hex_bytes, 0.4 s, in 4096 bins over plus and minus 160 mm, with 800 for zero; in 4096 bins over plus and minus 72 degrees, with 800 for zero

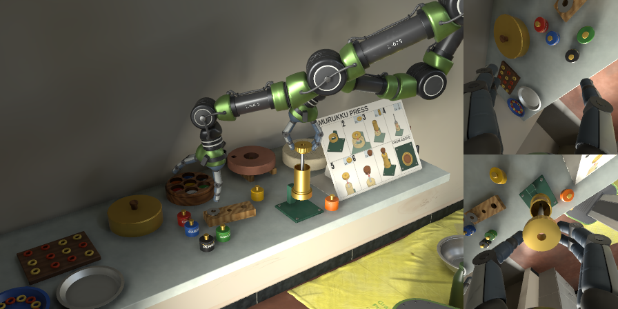R 198 797 1626, 0 100 0, 100 0 3, 49, tips 0 -33 145, 12 33 146, -12 33 146. L -135 821 1447, -42 88 23, 77 48 -42, 126, tips 0 75 145, 12 -74 147, -12 -74 147. Base. Camera 1061, -2 45 89, 100 4 0

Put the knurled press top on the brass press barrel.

8958038AD800800800BA3800800800800800800800800800800800800800800800000800800800800800800800800800800800800
